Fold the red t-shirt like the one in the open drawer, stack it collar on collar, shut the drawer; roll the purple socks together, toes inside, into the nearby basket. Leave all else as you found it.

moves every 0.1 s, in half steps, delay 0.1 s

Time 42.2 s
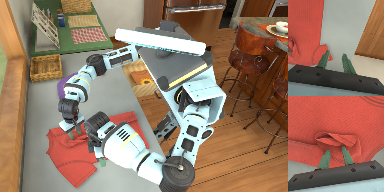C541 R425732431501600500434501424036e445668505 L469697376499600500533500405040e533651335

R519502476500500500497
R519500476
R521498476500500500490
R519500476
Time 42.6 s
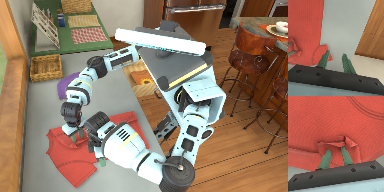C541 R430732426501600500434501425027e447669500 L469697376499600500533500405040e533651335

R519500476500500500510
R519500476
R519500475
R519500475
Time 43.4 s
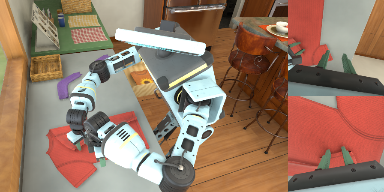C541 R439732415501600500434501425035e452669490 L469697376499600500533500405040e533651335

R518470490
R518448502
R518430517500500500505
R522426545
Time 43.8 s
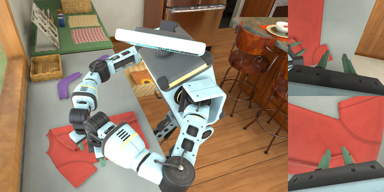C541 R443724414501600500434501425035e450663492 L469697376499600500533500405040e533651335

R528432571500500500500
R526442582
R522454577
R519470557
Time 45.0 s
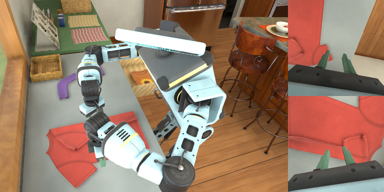C541 R452706437500600500434500425040e441658515 L469697376499600500533500405040e533651335

R536508545500510500500
R543514551500512500500
R548516553500514500500
R550520555500514500500
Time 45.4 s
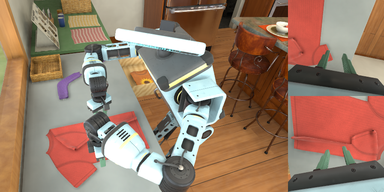C541 R460709448500600500428500431040e440660524 L469697376499600500533500405040e533651335

R549522551500514500500
R548524547500516500500
R547526545502516499500
R546528543502516499500
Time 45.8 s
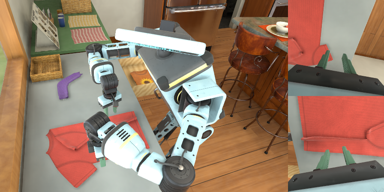C541 R471714459500600499420499440040e440665531 L469697376499600500533500405040e533651335

R548532543500516500500e503518522
R549536538500514500500
R548540536499514498500
R543542532499516498500 L500500500499500498500
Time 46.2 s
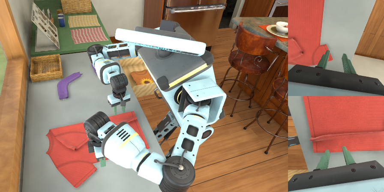C541 R482721468500600500414500450040e441670535 L469697376499600500533500405040e534651335

R537540528500514500500 L500500500
R528532520500510500500
R521522512500508500500
R513516495
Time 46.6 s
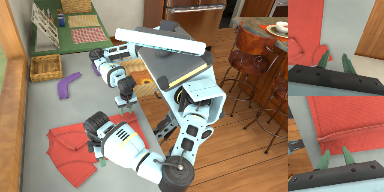C541 R489729473500600499409500458040e443677536 L469697376500600499533499405040e533651335

R511512482
R508510474
R508510474
R508506474
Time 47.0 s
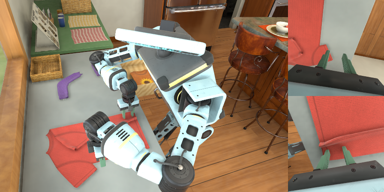C541 R491732469500600500409500459040e444679530 L469697376500600499533499405040e533651335

R508500474
R509498476
R509500476
R509500476
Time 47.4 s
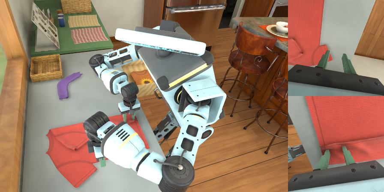C541 R493732464500600500409500459040e445680524 L469697376500600499533499405040e533651335

R508500474
R508500474
R509500476
R509500476
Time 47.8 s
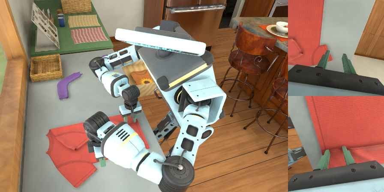C541 R495732458500600500409500459040e446681518 L469697376500600499533499405040e533651335

R507500477
R508494480500494500500
R506486485500488500500
R507476483500482500500
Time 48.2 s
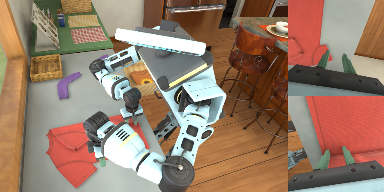C541 R497731454500600500410500456040e447680513 L469697376500600499533499405040e533651335

R509472478500476500500
R511472475500472500500 L496504499
R512476475500470500500 L491506499
R512478473500470500500 L487510498
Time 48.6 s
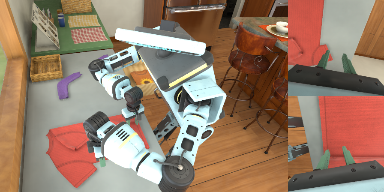C541 R499726449500600500420500440040e447676506 L468698376500600499533499405040e532651335

R512480475500470500500 L483512499e491498503
R511482475500470500500 L480516498
R511484475500468500500 L476518498
R513486477500470500500 L473522496
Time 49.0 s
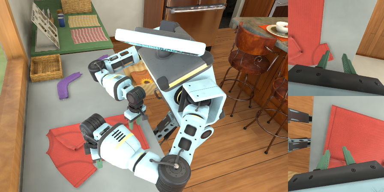C541 R502721443500600500436500423040e449672499 L464701375500600499533499405040e529652337

R513486477500470500500 L472522497
R511488475500470500500 L472520497
R511490477500470500500 L474520498
R511494477500470500500 L474522498
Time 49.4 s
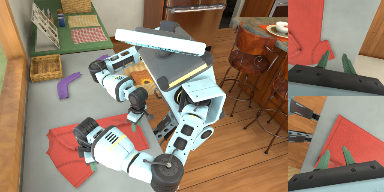C541 R505718438500600500456500410040e451669493 L458705375500600499533499405040e525654339

R513496477500468500500 L472522497
R513498477500468500500 L472522497
R513500477499470498500 L474520498
R513502477499470498500 L473520496
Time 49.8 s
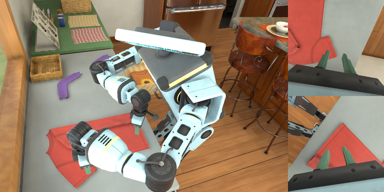C541 R507718433500600500479500402040e454668488 L452710374500600499533499405040e521656341

R511502477500470500500 L473520496
R512502479500470500500 L473522496
R514502478500470500500 L472522499
R514504478500470500500 L474520498
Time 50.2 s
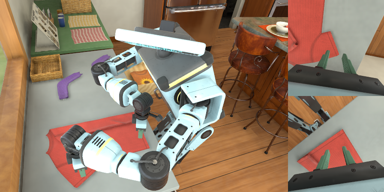C541 R510718428500600500502500400040e457667483 L446715373500600499533499405040e516659345

R511506477500470500500 L474518498e482502515
R512506479500470500500 L478518497e485500511
R513506481500474500500 L480514498500500500500
R510506486500480500500 L487510498
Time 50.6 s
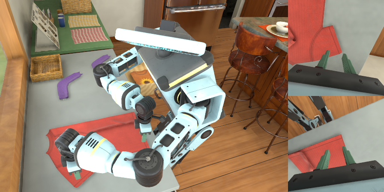C541 R513719423500600500525500403040e460666479 L441719373501600499533499405040e512660347

R505504490500486500500 L489506499
hold
hold
hold
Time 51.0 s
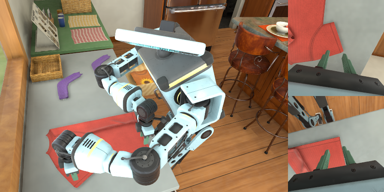C541 R514720421500600500533500406040e461666478 L439720373501600499533499405040e511660348

R503506501 L500506500
R503514501 L498512501
R503520503 L498520501
R503524503 L498524501
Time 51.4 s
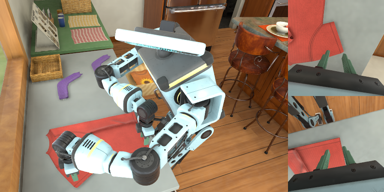C541 R515723422500600500533500406040e461667478 L438723373501600499533499405040e511661349

R505528502 L498528501503500501500
R505528502 L496526501
R505526502 L496526501
R503526503 L499526503
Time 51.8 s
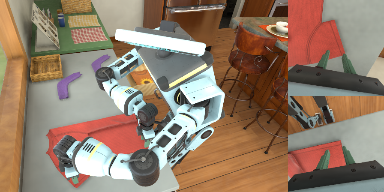C541 R516729422500600500533500405040e462670478 L438729373500600501533500406040e511664350

R503522501497500499500 L499522503
R503516501 L498514501
L498508501
hold
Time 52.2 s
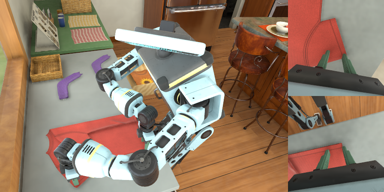C541 R516732423500600499533499405040e462672479 L437732373500600501533500405040e510666350

R500500500
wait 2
R500502500 L500502500
R500504500 L500506500
R500506500 L500508500
R500506500 L500506500
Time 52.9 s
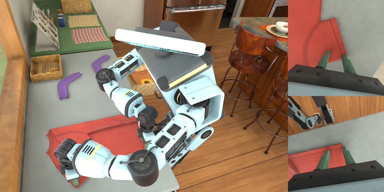C541 R516733423500600499533499405040e462673479 L437733373500600500533500406040e510667351

R500506500 L500506500
L500506500
R500504500 L500508500
R500506500
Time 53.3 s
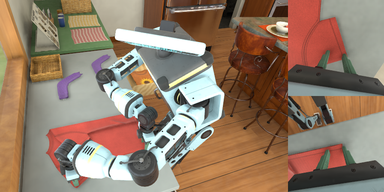C541 R516734423500600499533499405040e462673479 L437734373500600500533500406040e510667351

hold
R500504500500500500492 L500508500500500500493
R499506503 L501508502
R498506505500500500490 L499506504500500500490
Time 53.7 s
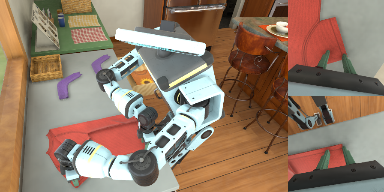C541 R516734423500600499533499406033e462673479 L437734373500600500533500406033e510667351

R498504505500500500495 L498506507
R496504508500500500490 L498508507500500500492
R496506508 L499508509
R496506508500500500496 L499506509500500500494
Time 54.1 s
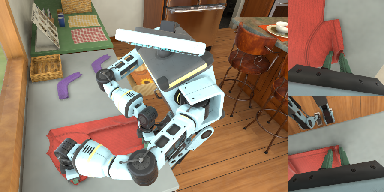C541 R516734424500600499533499406019e461673480 L437734374500600500533500406021e510667351

R496504508 L497506510
R496506508500500500492 L498508507502500499492
R495506510500500500492 L497508510502500499492
R496506512 L498506511
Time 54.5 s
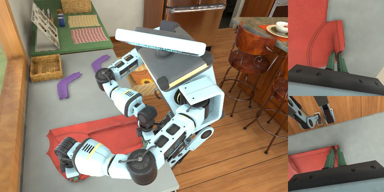C541 R515734425500600499533499406007e460673481 L436734376499600500533500406005e509667352

R495506510
L499508504
hold
R498504501
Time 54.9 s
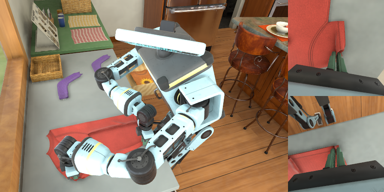C541 R515734427500600499533499406006e459673482 L436734377500600500533500406005e508667352

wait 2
L499502504
R497502503502502499500 L498496507499500498500
R497498503 L498488507497500499495
R497494503498500501500 L497480510
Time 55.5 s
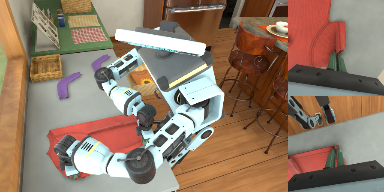C541 R515734427500600500532500405006e459673482 L436733378500600499533499406003e507667353

R499492504496500499495 L496474512496500501500
R499490504495500498500 L494470515496500501500
R498488505495500498500 L494466519496502501500
R496486508495500498500 L493462522494500502500
